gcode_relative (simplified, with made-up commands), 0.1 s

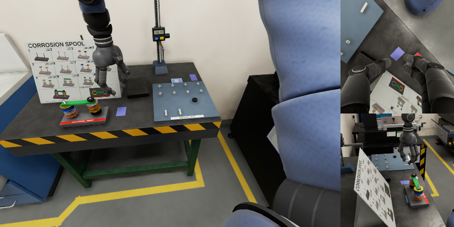R 736 -31 156, 0 1 -100, -40 91 1, 32, tips 0 -28 176, 15 27 178, -15 27 178. Base. Camera 133 -35 530, 67 -27 -69, -38 -93 0

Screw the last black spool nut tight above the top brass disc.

G91 G1 X-3.7 Y-23.9 Z-5.2 A-0.1 B0.1 C6.3 S31.6
